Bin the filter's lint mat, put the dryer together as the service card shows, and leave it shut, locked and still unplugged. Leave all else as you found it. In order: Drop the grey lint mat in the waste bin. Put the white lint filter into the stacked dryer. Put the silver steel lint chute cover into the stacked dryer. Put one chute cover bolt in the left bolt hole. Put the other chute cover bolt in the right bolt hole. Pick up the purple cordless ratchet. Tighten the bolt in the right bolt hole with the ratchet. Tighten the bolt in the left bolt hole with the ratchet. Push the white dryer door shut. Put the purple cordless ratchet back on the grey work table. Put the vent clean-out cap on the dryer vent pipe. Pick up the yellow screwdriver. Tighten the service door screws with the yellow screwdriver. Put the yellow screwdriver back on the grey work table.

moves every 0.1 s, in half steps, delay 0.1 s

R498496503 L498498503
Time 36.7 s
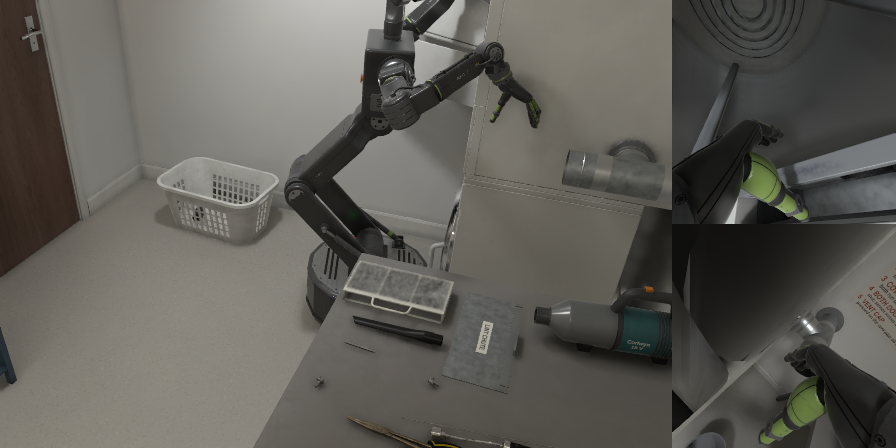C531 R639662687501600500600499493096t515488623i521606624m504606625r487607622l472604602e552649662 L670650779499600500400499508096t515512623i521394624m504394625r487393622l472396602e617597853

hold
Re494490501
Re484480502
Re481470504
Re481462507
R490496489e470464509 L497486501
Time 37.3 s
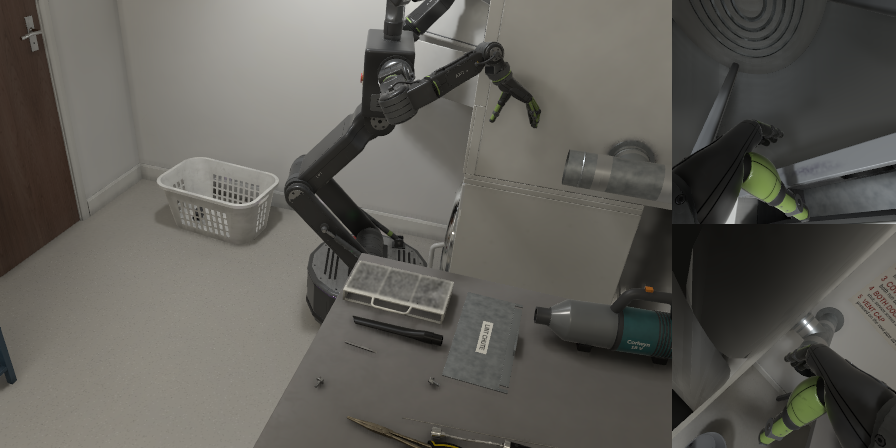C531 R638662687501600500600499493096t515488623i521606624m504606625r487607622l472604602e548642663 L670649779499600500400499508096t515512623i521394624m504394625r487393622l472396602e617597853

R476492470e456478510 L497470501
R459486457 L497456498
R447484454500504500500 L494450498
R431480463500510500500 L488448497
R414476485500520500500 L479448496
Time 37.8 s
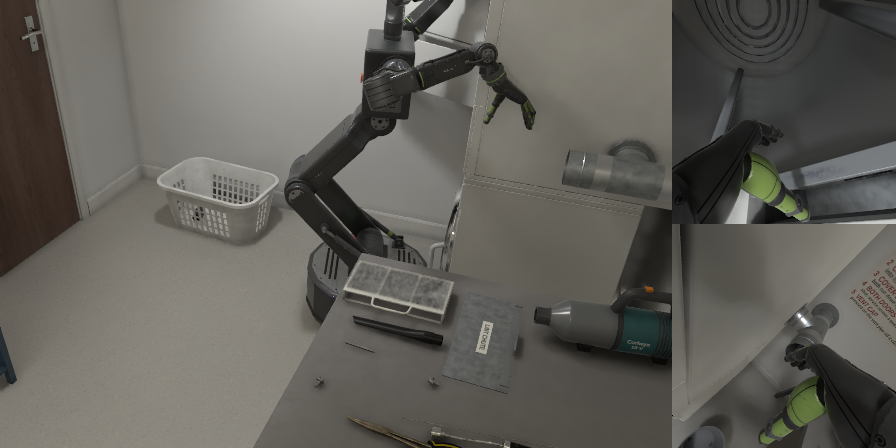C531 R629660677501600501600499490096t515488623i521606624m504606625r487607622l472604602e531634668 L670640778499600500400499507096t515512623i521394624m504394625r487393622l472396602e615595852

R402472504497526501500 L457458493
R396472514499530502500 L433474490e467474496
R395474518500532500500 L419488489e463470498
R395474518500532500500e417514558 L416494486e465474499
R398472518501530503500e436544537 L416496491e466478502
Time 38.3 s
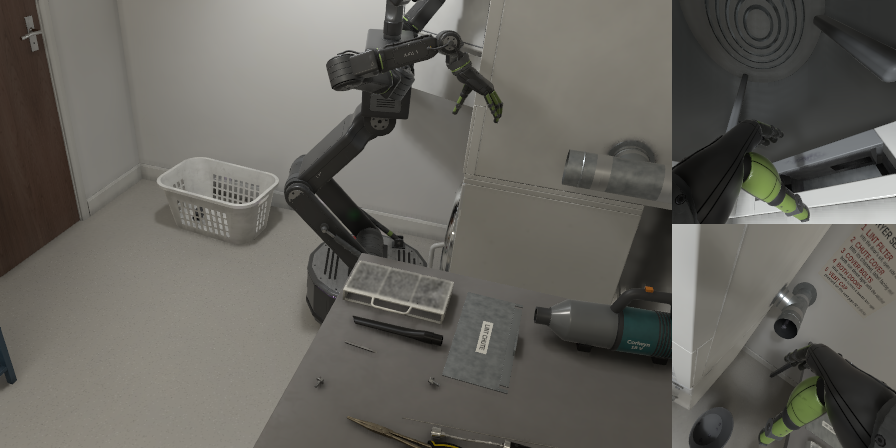C531 R602654679502600500594498465096t515488623i521606624m504606625r487607622l472604602e505631684 L654633775500600500400499508096t515512623i521394624m504394625r487393622l472396602e607589851

R401472517501530503500e455562521 L417496496e469482504
R401472517499532502500e467566514 L418496502e484490511
R401474517499532502500e466554523 L417496511e486492515
R405474518501530503500e467538529 L424494515e487494516
R415474517501526503500e477528525 L435494515e495498511
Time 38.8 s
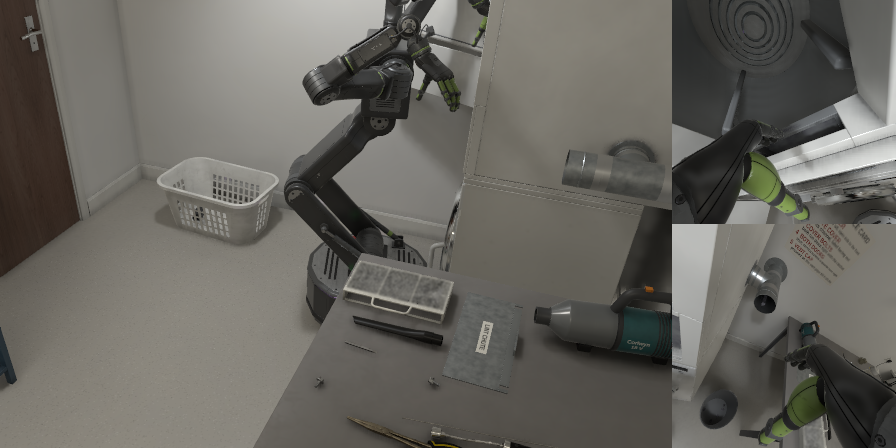C531 R574648683502600499579498439096t515488623i521606624m504606625r487607622l472604602e493646692 L631632775500600500400500508096t515512623i521394624m504394625r487393622l472396602e601585855

R440480511501518503500e484518518 L456496512e498500506
R475490505501508503500e492506509 L484500506
R499496502501502503500e500498500
hold
hold
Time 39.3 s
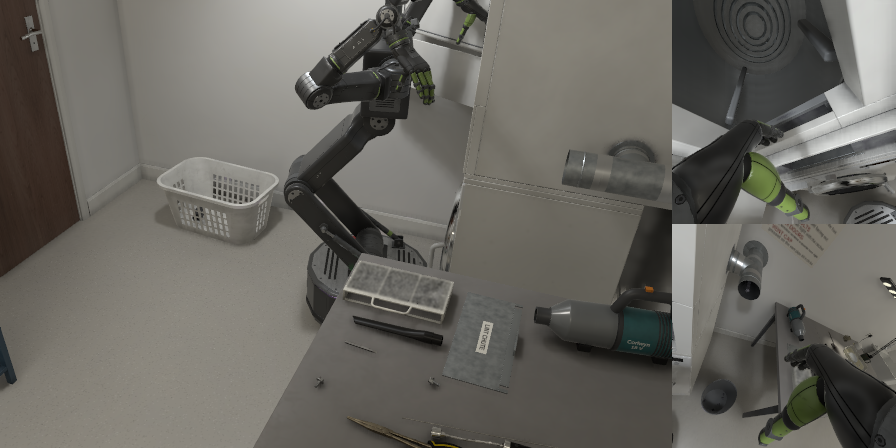C531 R563645684501600500572499430096t515488623i521606624m504606625r487607622l472604602e491648694 L623631777500600501400500507096t515512623i521394624m504394625r487393622l472396602e601585856

hold
L501498503
R502494504 L502498504
L502498504
hold
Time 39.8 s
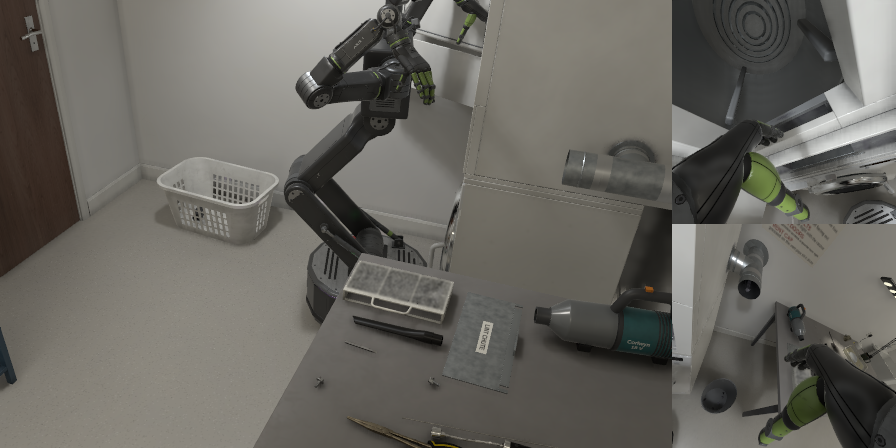C531 R563644685501600500572499430096t515488623i521606624m504606625r487607622l472604602e491648694 L623631777499600501400499508096t515512623i521394624m504394625r487393622l472396602e601585856

hold
R503498502
L503498502
R503490502e500494500 L503490502e501492498
R503474502e500478500 L503476502e501478498
R503458502e500462500 L503462502e500464500
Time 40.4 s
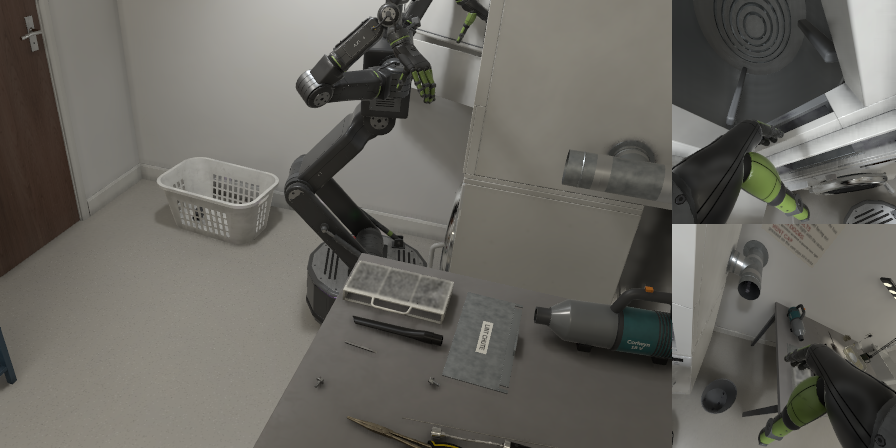C531 R564642685501600500572499430096t515488623i521606624m504606625r487607622l472604602e491645694 L623628777499600501400499508096t515512623i521394624m504394625r487393622l472396602e601583856

R503448502e500454500 L503450502e498458499
R502448504e501454498 L502448504e498456499
R501456503e500460500 L502456504e498456499
R502456501e500460500 L503458502e498458499
R503458502e500462500 L502460501e499460497
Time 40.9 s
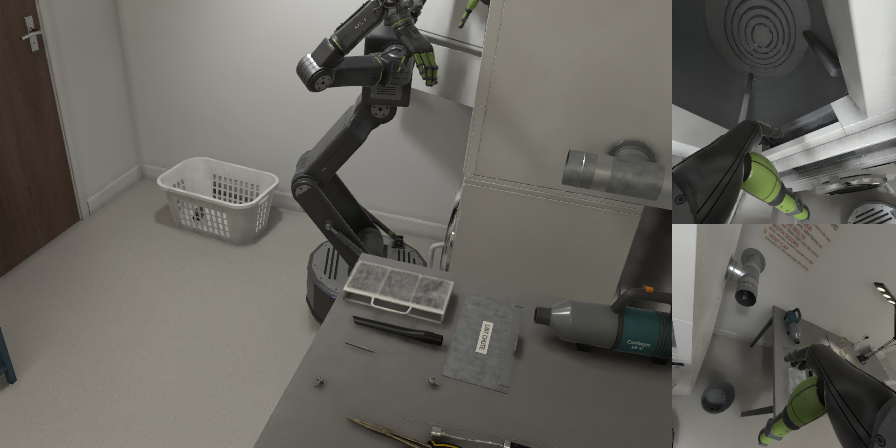C531 R564629685501600500572499430096t515488623i521606624m504606625r487607622l472604602e492633694 L623615777499600501400499508096t515512623i521394624m504394625r487393622l472396602e601572856

R503466502e500468500 L502468501e501462498
R503482502e497482501 L503482502e503470499
hold
hold
hold
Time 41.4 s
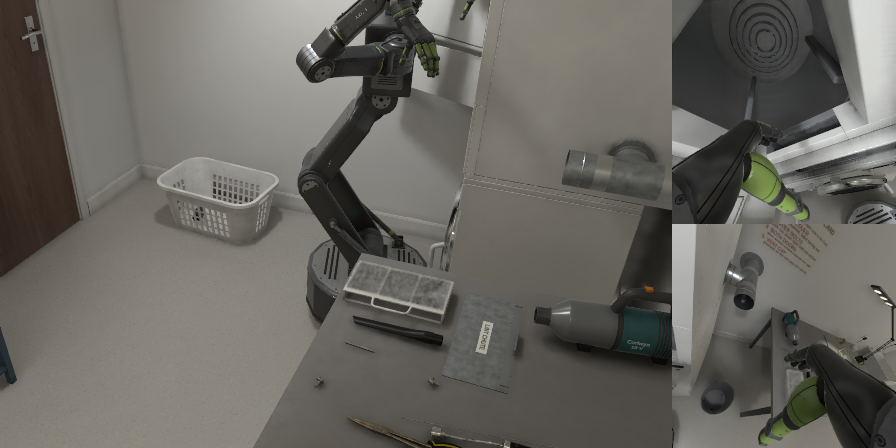C531 R564625685501600500572499430096t515488623i521606624m504606625r487607622l472604602e491628694 L623611777499600501400499508096t515512623i521394624m504394625r487393622l472396602e601566856

R501496503
L501498503
B499498497
B497492489
B494485479
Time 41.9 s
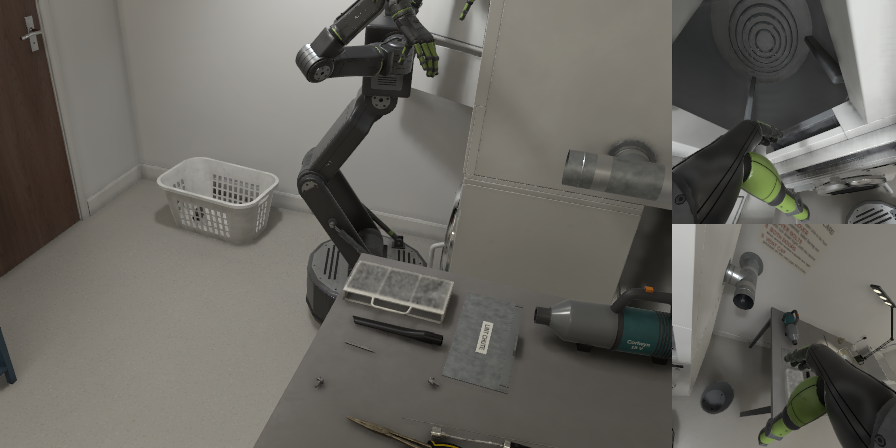C531 R562624684500600500571499429096t515488623i521606624m504606625r487607622l472604602e489628693 L623611776499600500400499509096t515512623i521394624m504394625r487393622l472396602e601566854

B490477469
B487471460
B484465451
B482460444
B479455437
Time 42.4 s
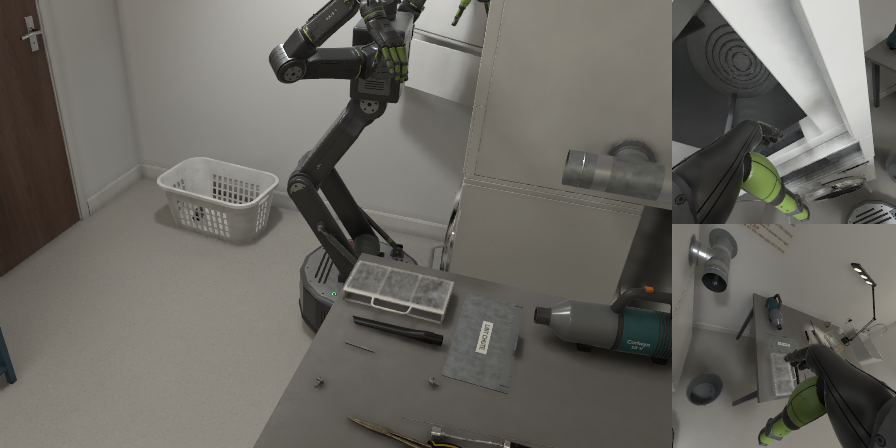C531 R534625667500600500559499419096t515488623i521606624m504606625r487607622l472604602e464628689 L609611748499600501403499525096t515512623i521394624m504394625r487393622l472396602e600566829

B477451431
B475448426
B474446423
B473444422
B473444421
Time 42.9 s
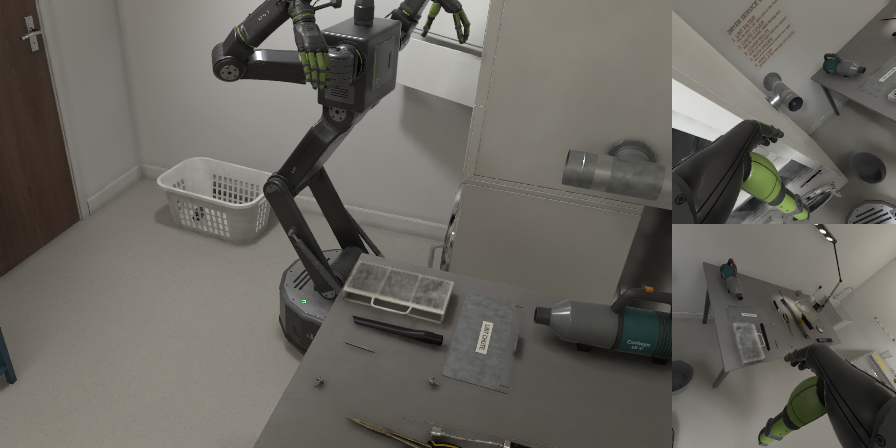C531 R482625650501600500534500406096t515488623i521606624m504606625r487607622l472604602e420628690 L575611706500600501414499551096t515512623i521394624m504394625r487393622l472396602e590566788

B473444421
B474446423
B475448426
B477451431
B479455436
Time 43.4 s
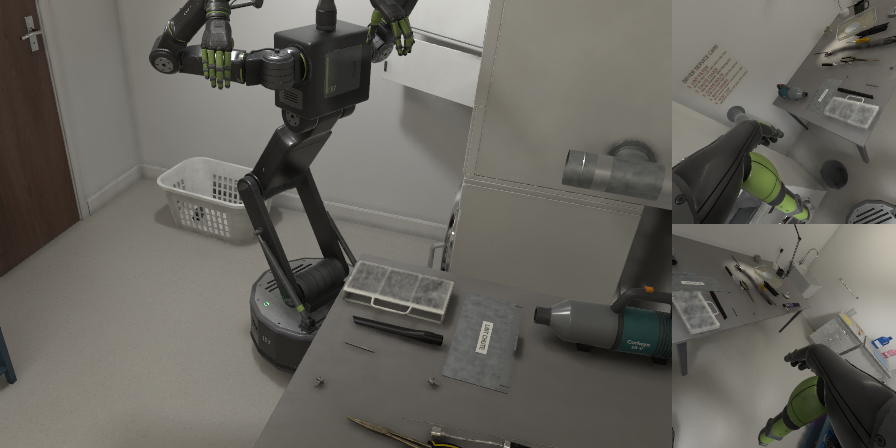C531 R425625648501600499506499400096t515488623i521606624m504606625r487607622l472604602e378628704 L531611676500600501432499573096t515512623i521394624m504394625r487393622l472396602e568566750

B481460443
B484465451
B487470459
B491477468
B494484478
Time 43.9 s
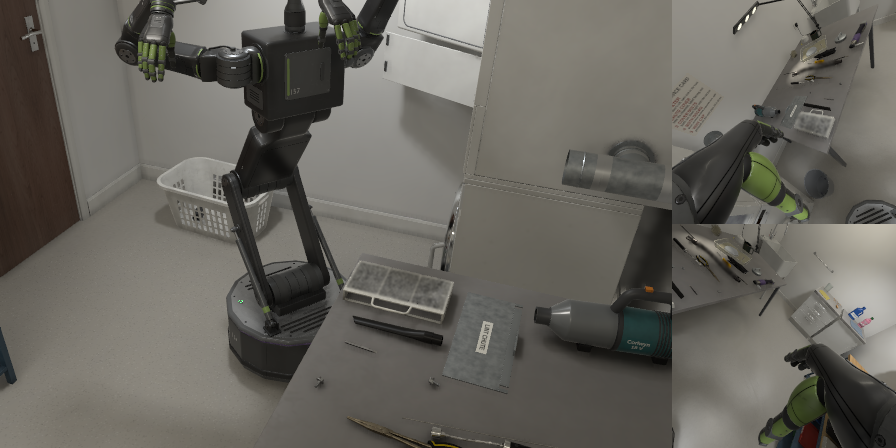C531 R390625656501600499488499401096t515488623i521606624m504606625r487607622l472604602e354628719 L499611665500600501445500584096t515512623i521394624m504394625r487393622l472396602e550566731

B496491488
B502498492
B513503482
B526505466
B534505456
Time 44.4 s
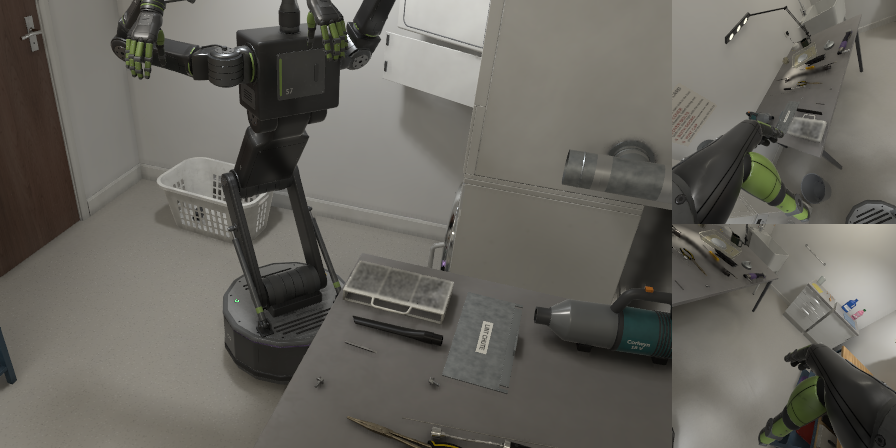C531 R386624659500600499481499402096t515488623i521606624m504606625r487607622l472604602e354627723 L496611660500600500452500588096t515512623i521394624m504394625r487393622l472396602e551566720

B532504459
B521503473
hold
hold
hold
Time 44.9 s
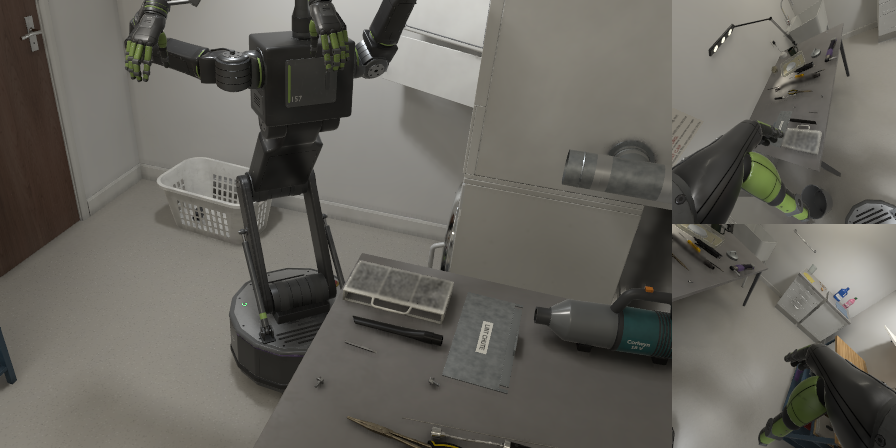C531 R386625656500600500473500404096t515488623i521606624m504606625r487607622l472604602e360629725 L496611648500600501459499591096t515512623i521394624m504394625r487393622l472396602e554565706

hold
hold
hold
hold
hold
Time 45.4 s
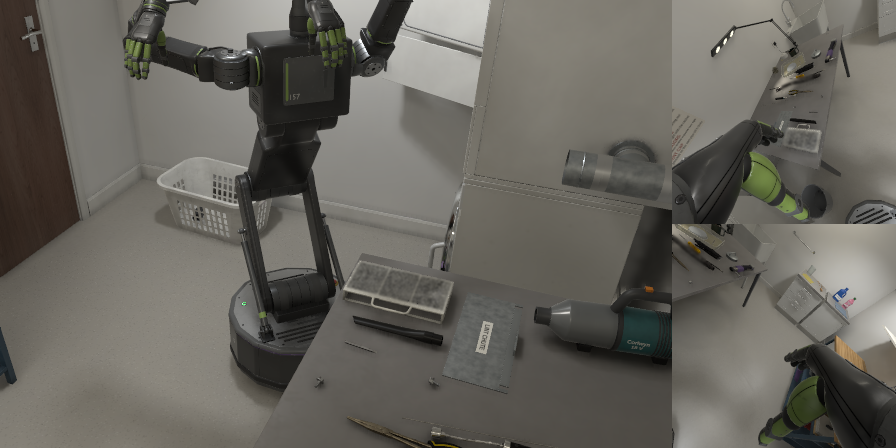C531 R386625656500600500473500404096t515488623i521606624m504606625r487607622l472604602e359628725 L496611648500600501459499591096t515512623i521394624m504394625r487393622l472396602e554566706

hold
hold
B501499501
B503495505
B507488511
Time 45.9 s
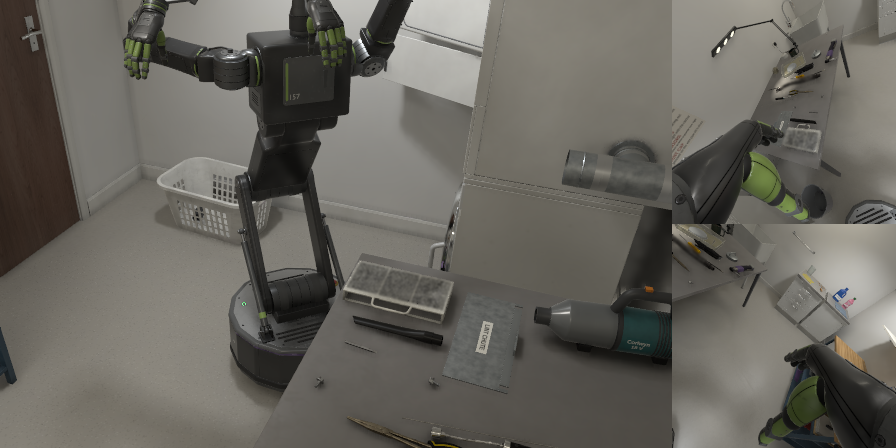C531 R386624657500600499474499404096t515488623i521606624m504606625r487607622l472604602e359628724 L496611649500600501459500591096t515512623i521394624m504394625r487393622l472396602e554566706

B511481517
B515475523
B518469528
B521464534
B524459538
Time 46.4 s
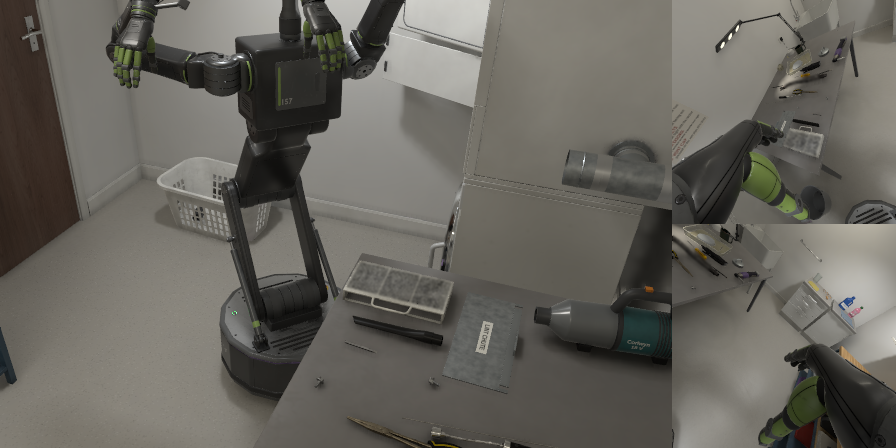C531 R383625634500600499483499402096t515488623i521606624m504606625r487607622l472604602e350628699 L493611636500600501450499587096t515512623i521394624m504394625r487393622l472396602e546566699

B528455542
B530452546
B532449549
B534446551
B535444553
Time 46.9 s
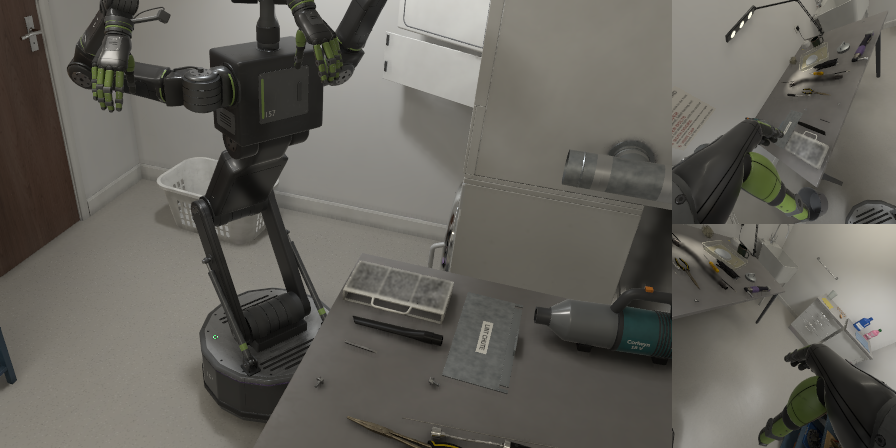C531 R384625592500600499500499400096t515488623i521606624m504606625r487607622l472604602e340628650 L491611614500600501436499577096t515512623i521394624m504394625r487393622l472396602e533566685

B536443554
B536443554
B536443553
B535445552
B533447550
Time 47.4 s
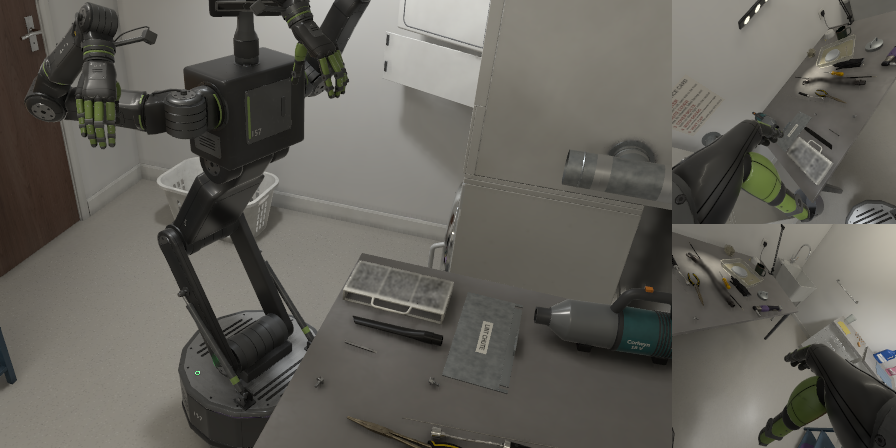C531 R394625544501600500520499402096t515488623i521606624m504606625r487607622l472604602e339628593 L495611587500600501422499562096t515512623i521394624m504394625r487393622l472396602e521566666

B531450548
B529453545
B526457541
B523461536
B520466531
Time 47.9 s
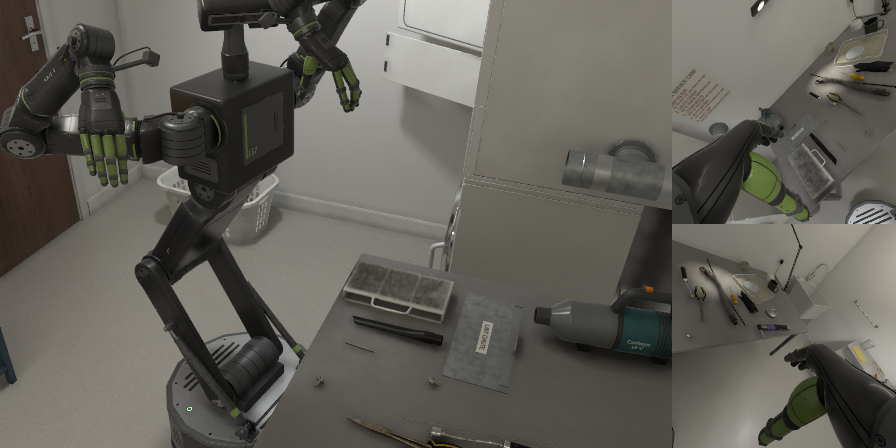C531 R409625508500600500536500407096t515488623i521606624m504606625r487607622l472604602e347628547 L501611567500600501413499549096t515512623i521394624m504394625r487393622l472396602e514566649

B517472526
B513478521
B510484515
B506490509
hold
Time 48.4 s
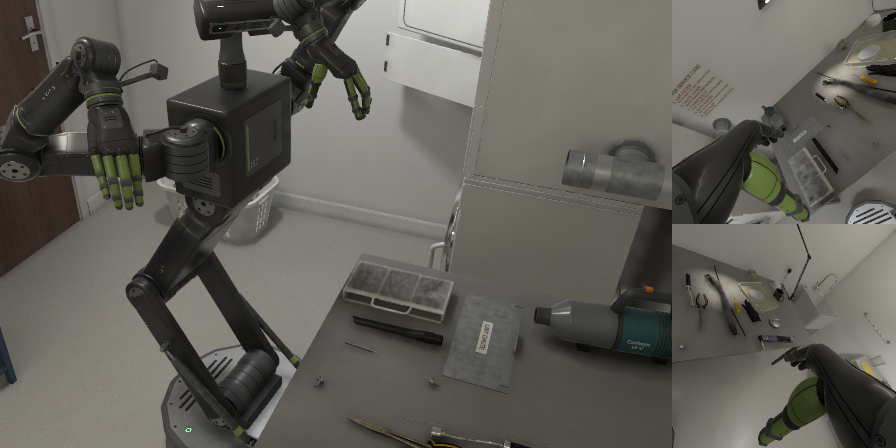C531 R418625493500600500543500410096t515488623i521606624m504606625r487607622l472604602e353628528 L506611559499600501409499542096t515512623i521394624m504394625r487393622l472396602e513566642

hold
hold
hold
hold
hold
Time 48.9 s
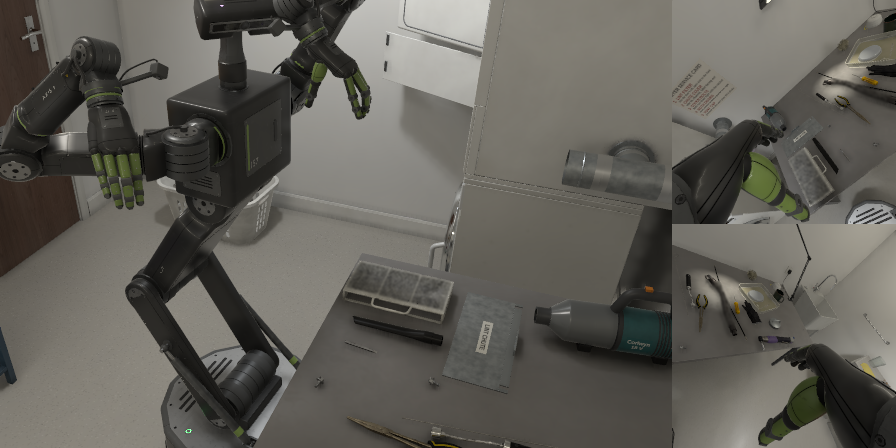C531 R417625494501600500543499410096t515488623i521606624m504606625r487607622l472604602e353628528 L505611559500600501409499542096t515512623i521394624m504394625r487393622l472396602e512566641

hold
hold
hold
hold
Rr500497501
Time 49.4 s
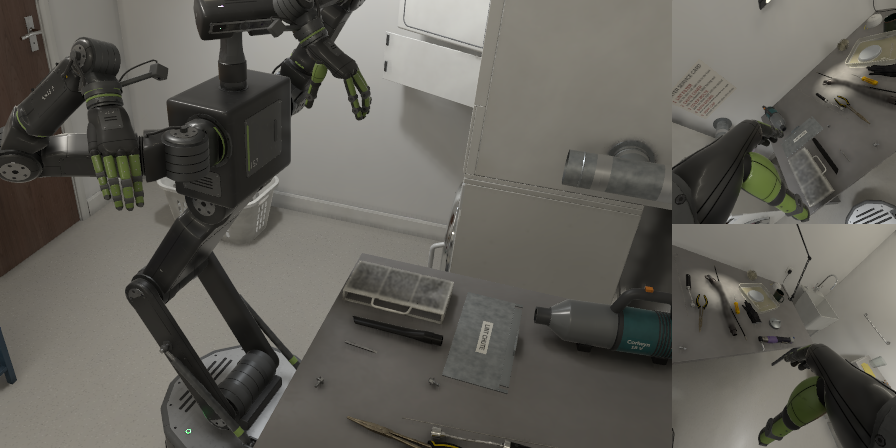C531 R417625494501600500543499410096t515488623i521606624m504606625r487607622l472604602e353628528 L505611559500600501409499542096t515512623i521394624m504394625r487393622l472396602e512566641

Ri501500500m501500500r500476499l501488505
Ri502500500m502500500r501442481l505457504
Rr502439455l507437481
Ri502500500r503460449l506449455
Rl502476457
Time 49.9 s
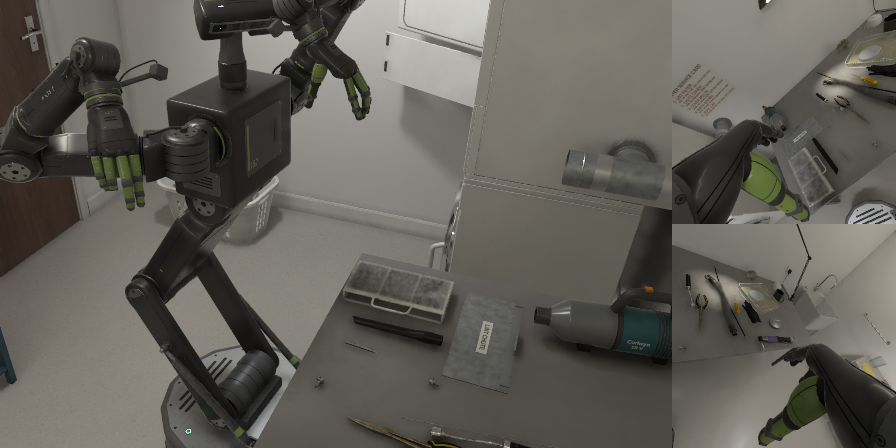C531 R417625493501600500543499410096t515488623i523606624m506606625r489541583l478541587e353628528 L505611559500600501409499542096t515512623i521394624m504394625r487393622l472396602e512566641

Rr501499487l500498476
Rl501500494
Rr500500496l501500496
R509498497499496502500
R523496491496490502500r500500498
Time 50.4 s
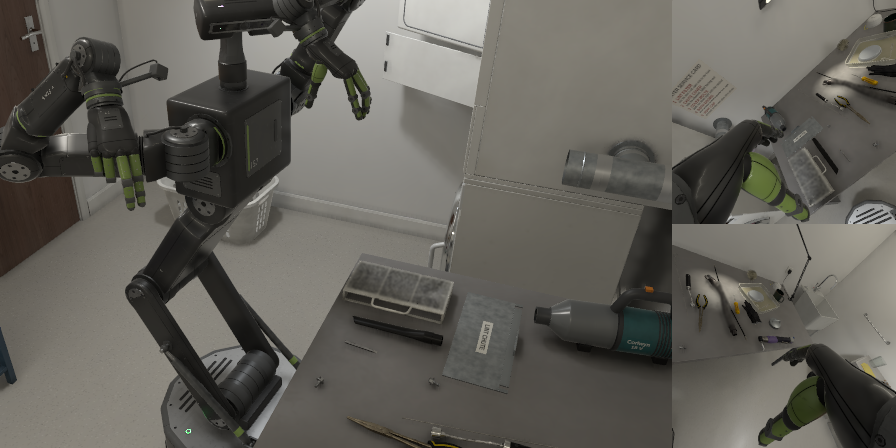C531 R418625493500600499544499410096t515488623i524605624m506606625r490540567l479539561e353628527 L505611559500600501409499542096t515512623i521394624m504394625r487393622l472396602e512566641

R541494484495482504500r500500499
R562494478493474507500e520472454
R581496474491464506500e529468445
R599502476490456505500e537474431
R614510478490450505500e548478419
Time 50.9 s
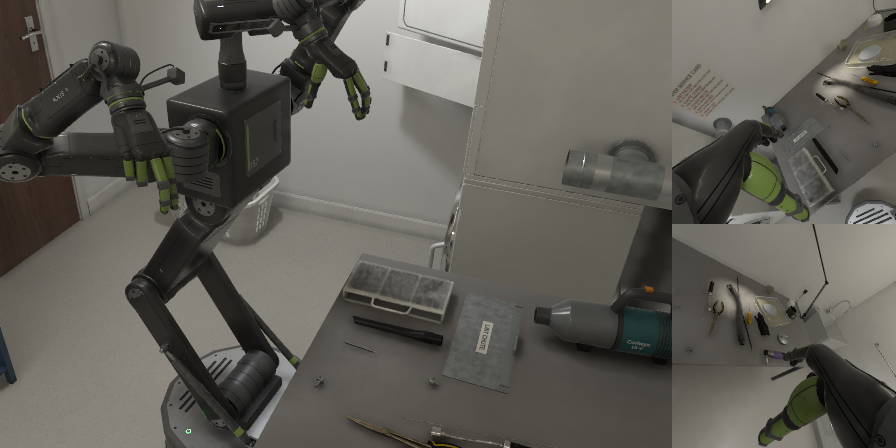C531 R435624487496600492567496426096t515488623i524605624m506606625r490540566l479539560e360621513 L505611559500600501409499542096t515512623i521394624m504394625r487393622l472396602e512566641

R627520484491446503500e559484412
R636530495493442500500e569492411
R640540507495438497500e575506413
R639548521499438494500e582516417
R635554534502440489500e583526427
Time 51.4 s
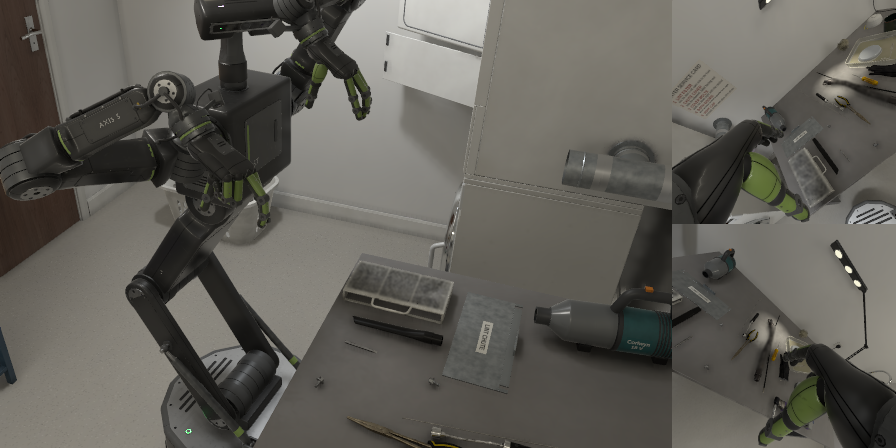C531 R471633486502599486596494472096t515488623i524605624m506606625r490540566l479539560e380620489 L506611559500600501409499542096t515512623i521394624m504394625r487393622l472396602e512566641

R624558547504444486500e577544436
R610556554506448483500e574552448
R598552558509454482500e565554461
R581548559512462482500e556550472
R566540557512468482500e544548483
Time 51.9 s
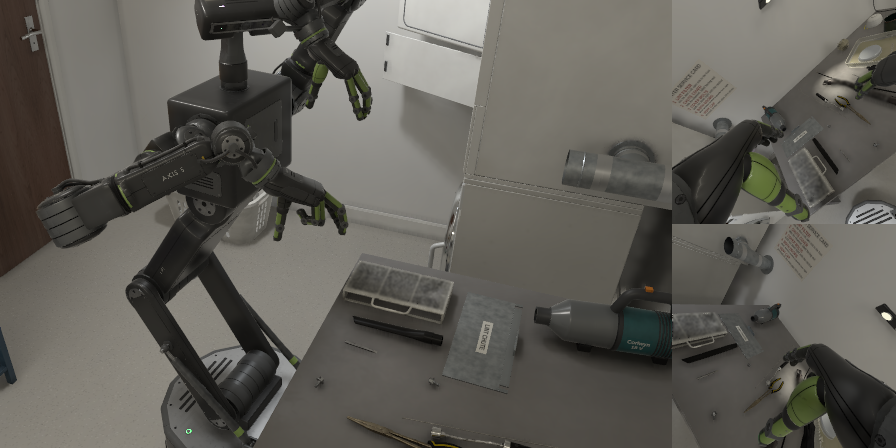C531 R500649499520598499597481515096t515488623i524605624m506606625r490540566l479539560e400634475 L506611559500600501409499542096t515512623i521394624m504394625r487393622l472396602e512566641

R551530550511476483500e535544489 L498498503
R536522540509482487500e528538494
R524516530506488490500e516524498
R512508518503494495500
hold
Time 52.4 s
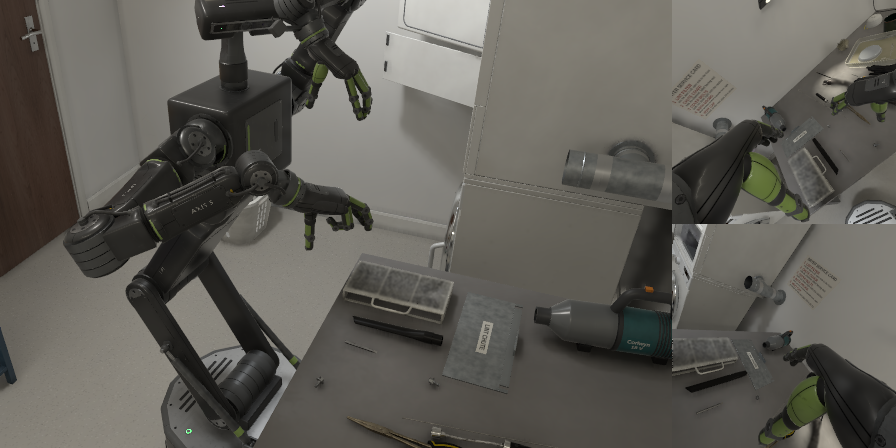C531 R509655508529595509591470528096t515488623i524605624m506606625r490540566l479539560e408643473 L506611559499600501409499542096t515512623i521394624m504394625r487393622l472396602e512565641

hold
hold
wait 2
R498498503
hold
hold
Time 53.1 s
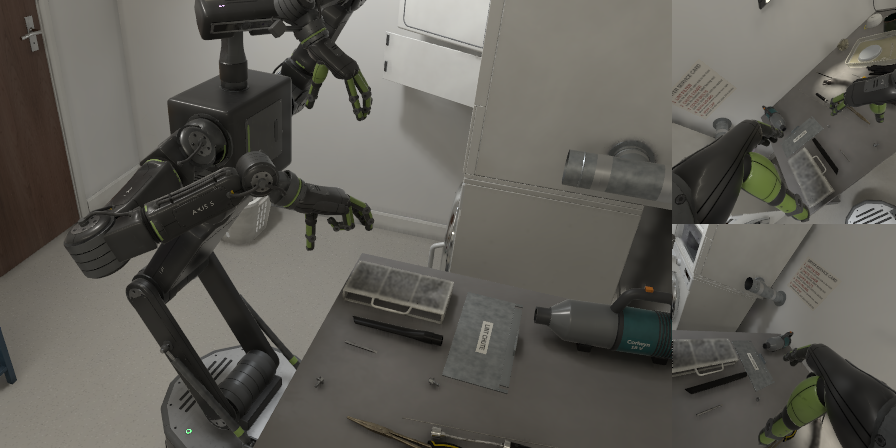C531 R509655508529595509591470528096t515488623i524605624m506606625r490540566l479539560e407643473 L506611559499600501409499542096t515512623i521394624m504394625r487393622l472396602e512565641

R500500507500498500500t500501500i500499500m500499500 L502500508
R510518518500490500500t500512501i500485501m500488500 L513514532497508498500
R523540531500482500500i500485501 L524530558495516497500
R532556542498476499500t500514501i500487500m500488500 L535540579494520494500
R538564548498472499500t500510500i500489500m500488500 L541544588494522494500
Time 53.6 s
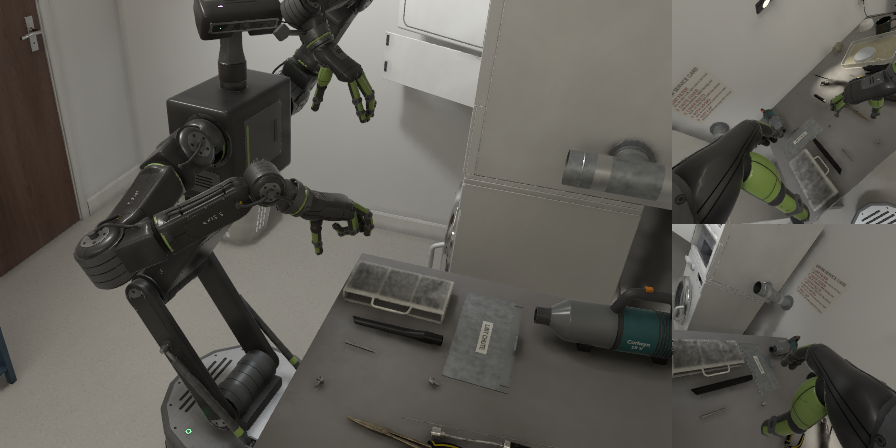C531 R513663514528595513587469539078t515500624i524590625m506595625r490540566l479539560e414651473 L510617569502600498414503551096t515512623i521394624m504394625r487393622l472396602e520570654

R538568548500470500500t500511500i500488500m500488500 L540548593494524494500e544556612
R535568546500470500500t500513500i500488500m500488500 L540546590494526494500e536570618
R533568545500472500500t500512500i500488500m500488500 L542540586494526494500e530584619
R535568546500472500500t500511500i500488500m500488500 L550534585494524494500e520598620
R535568549500470500500t500509500i500489500m501488500 L561522582493524493500
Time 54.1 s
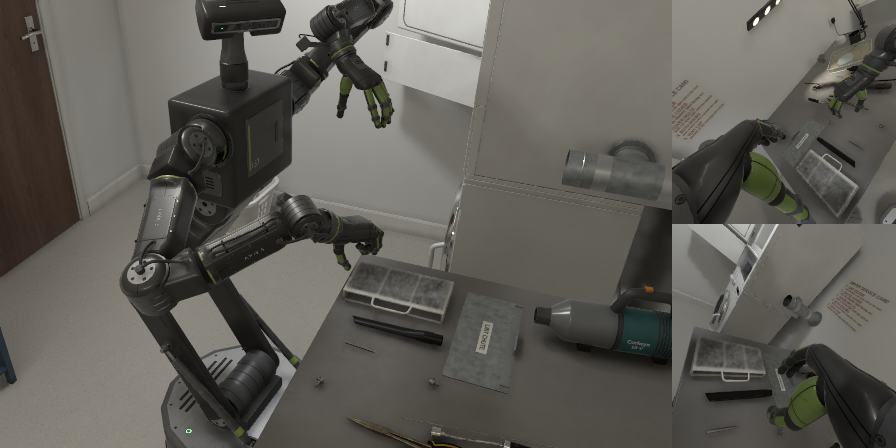C531 R523682526523595520573469561042t515517624i524572625m506576625r490540566l479539560e430668477 L523629592506599490429511569096t515512623i521394624m504394625r487393622l472396602e529591686

R535568549498470499500t500509500i500495500m501493500 L570514580494524494500
R536566547498472499500t500508500i500497500m500495500 L567518584494522494500
R535566546500472500500t500503500m500496500 L559530586494520494500
R535566546500470500500m500499500 L545542589496520495500
R535568546499470497500t500507498i499496499m500495498r500501499l500501499 L534550588496520495500
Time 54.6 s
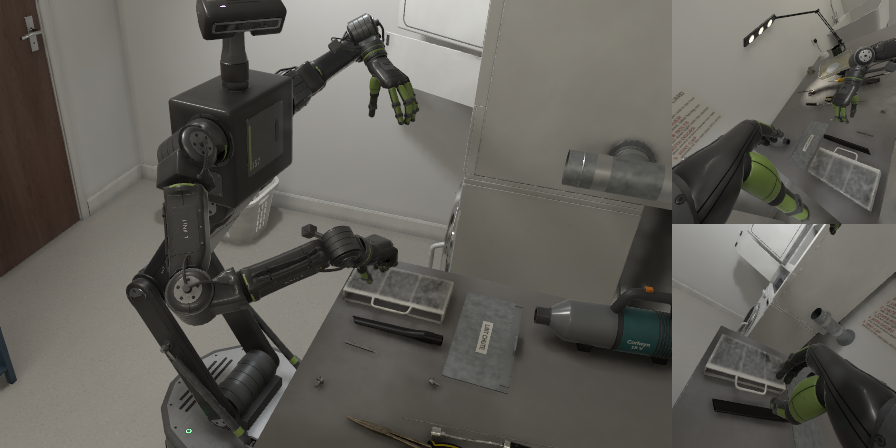C531 R534701539517595525553469579025t515526625i524566625m506567625r490540566l479539560e445680486 L540637614508598483445519581096t515512623i521394624m504394625r487393622l472396602e520623713

R533568545501470498500t500501500i500499500m500499500r500501500 L521558585495520492500
R534566543500472500500t500506499i500497499m500496499r500501499 L509564582495520492500
R530558538498476499500t500498501i500502501m500501501r500500501l500500501 L498564570496518495500e406584535
R524548532498480499500i500502500 L489556555496516495500e423572517
R514528516500488500500 L489532528498512496500
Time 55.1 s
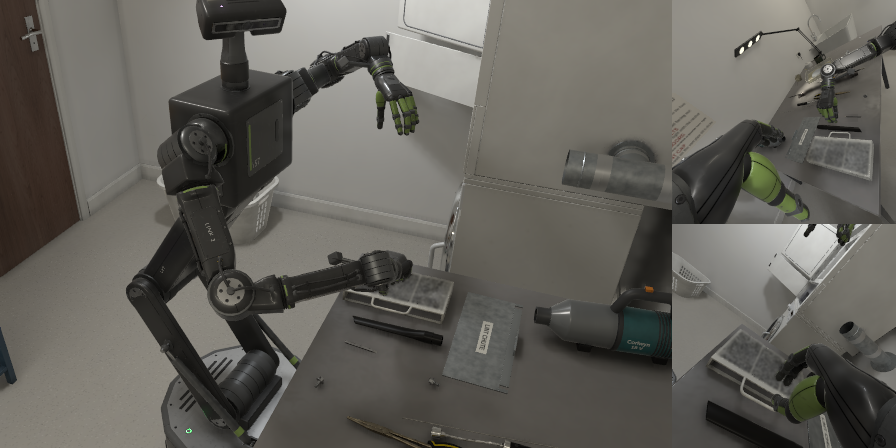C531 R542718550511595529532469589021t515529624i523565625m506565625r490540566l479539560e461687498 L542653634510597476461526588096t515512623i521394624m504394625r487393622l472396602e495647725

Rm500501500 L495508508
hold
hold
R497498501
L497498501
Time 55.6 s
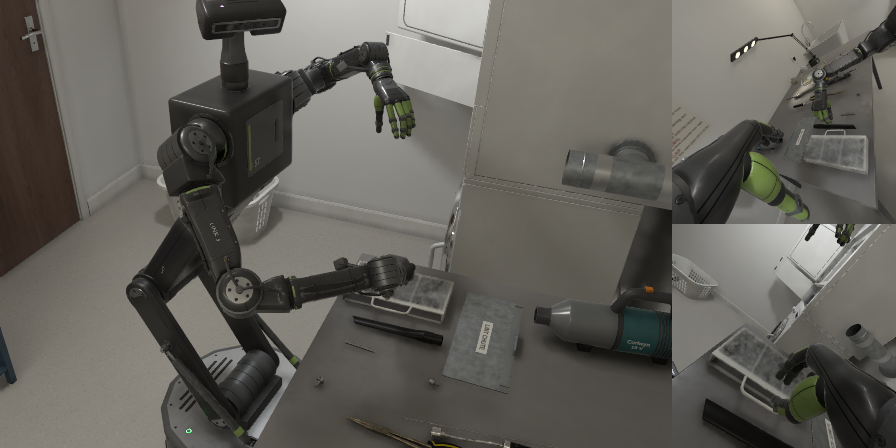C531 R543720551510595529531469590023t515528625i524566625m506566625r490540567l479539560e462687499 L542655635510597476463526589096t515512623i521394624m504394625r487393622l472396602e493649725

hold
hold
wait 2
R498498496 L495498497
R496498495 L493496496
R496498495
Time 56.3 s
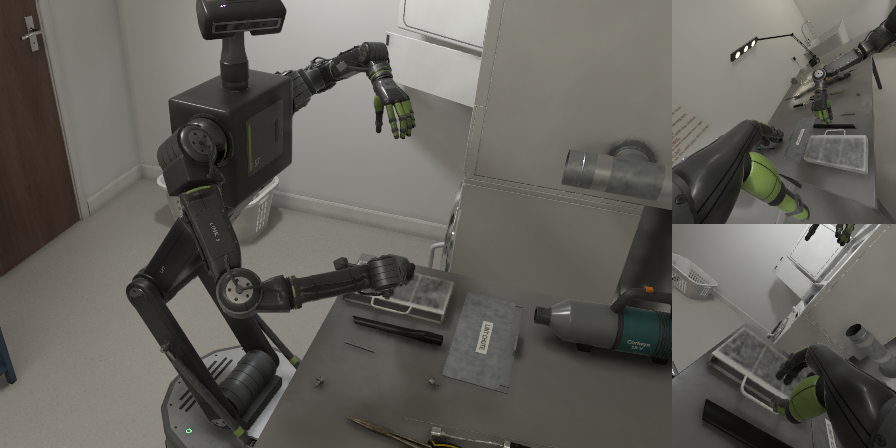C531 R543720551510595529531469590023t515528625i524566625m506566625r490540567l479539560e462687499 L541655635510597476463526589096t515512623i521394624m504394625r487393622l472396602e494649725

hold
hold
R500520500
R500540500
R499550502
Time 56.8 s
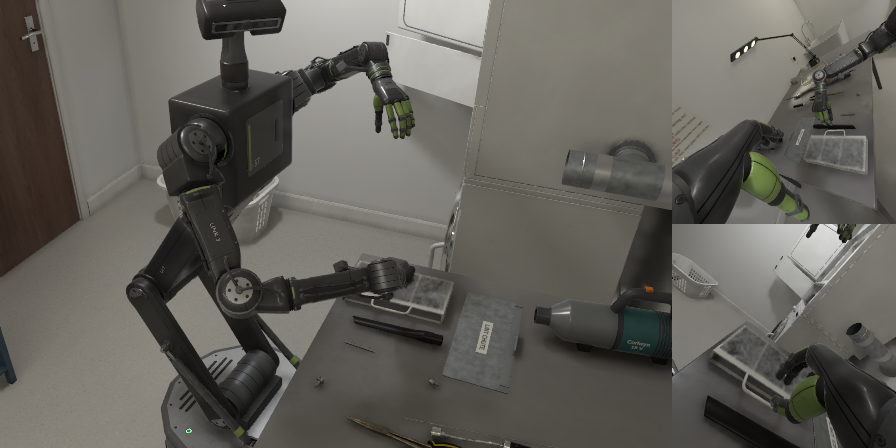C531 R543724551510595529531469590023t515528625i524566625m506566625r490540567l479539560e461688500 L541655635510597476463526589096t515512623i521394624m504394625r487393622l472396602e494649725

R499548502501502498500
R500542504
R500534504
R501528506
R501524506
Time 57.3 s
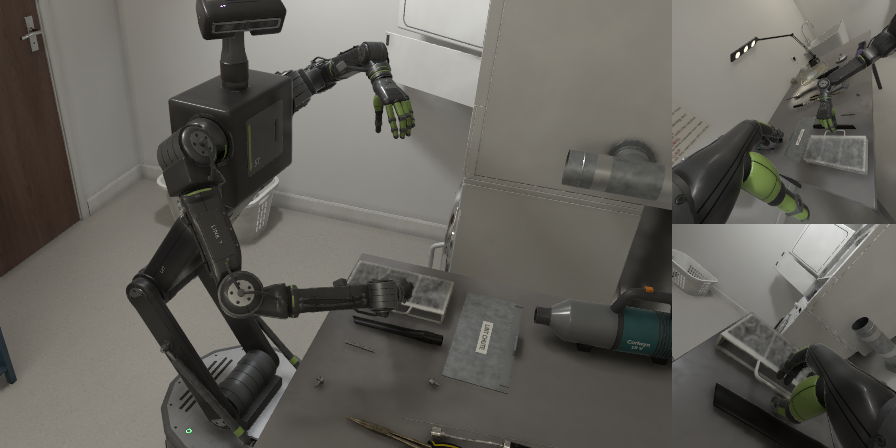C531 R544735552511595529532469589023t515528625i524566625m506566625r490540567l479539560e461692504 L541655635510597476463526589096t515512623i521394624m504394625r487393622l472396602e494649725

hold
R497502501
hold
hold
Rt500506500i500496500m500495500
hold
